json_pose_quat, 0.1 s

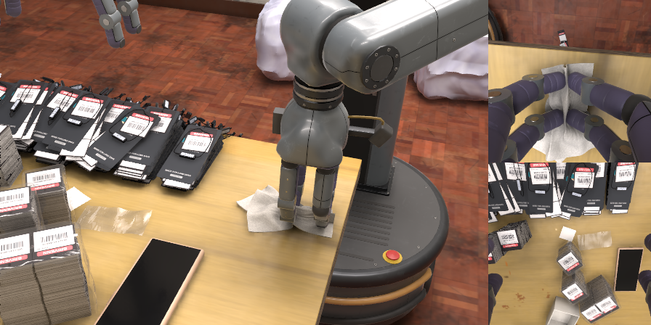R 693 -300 261, 0 0 -100, 0 100 0, 151, tips 22 -87 176, 22 87 176, -22 87 176, -22 -87 176. L 676 29 19, 0 0 -100, 100 6 0, 0, tips 22 6 176, 22 -13 176, -22 -14 175, -22 5 176. Camera 1292 136 547, -77 -25 -58, -31 95 0
{"right": {"position": [0.693, -0.300, 0.261], "rotation": [0.000, 0.000, 1.000, 0.000], "gripper": 0.151, "thumb": [0.022, -0.087, 0.176], "index": [0.022, 0.087, 0.176], "middle": [-0.022, 0.087, 0.176], "ring": [-0.022, -0.087, 0.176]}, "left": {"position": [0.676, 0.029, 0.019], "rotation": [0.001, 0.686, 0.727, -0.001], "gripper": 0.000, "thumb": [0.022, 0.006, 0.176], "index": [0.022, -0.013, 0.176], "middle": [-0.022, -0.014, 0.175], "ring": [-0.022, 0.005, 0.176]}}

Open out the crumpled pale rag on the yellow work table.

{"right": {"position": [0.694, -0.300, 0.261]}, "left": {"position": [0.676, 0.030, 0.014], "rotation": [0.001, 0.687, 0.727, 0.000], "thumb": [0.022, -0.028, 0.155], "index": [0.022, 0.035, 0.144], "middle": [-0.022, 0.031, 0.147], "ring": [-0.022, -0.040, 0.143]}}
